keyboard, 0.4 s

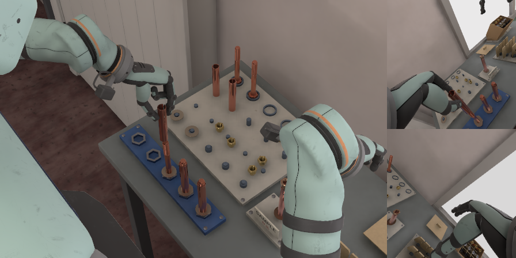R 189 729 488, 0 100 0, 80 0 60, 81, tips 13 -10 103, 18 89 104, 3 90 105. L -91 805 691, 12 97 -21, -89 2 -45, 5, tips 14 -27 104, 13 -50 106, 6 -38 53. Base. Camera 998, -3 78 63, 100 4 0

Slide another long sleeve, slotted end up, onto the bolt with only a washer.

L> d1 f9 x5 thumb -1 0 0
